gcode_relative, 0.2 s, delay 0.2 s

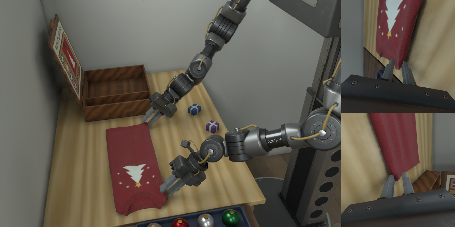R 590 -174 798, 70 0 -71, 71 0 70, 22. L 582 206 798, 70 0 -71, -71 0 -70, 22. Base. Camera 696 912 1610, -15 -80 -58, -98 20 -2

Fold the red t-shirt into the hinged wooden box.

T1 G91 G1 X-8.4 Y0.1 Z8.9 A0.0 B0.0 C0.0 S34.3
T2 G91 G1 X-8.2 Y0.0 Z8.8 A0.0 B0.0 C0.0 S34.2
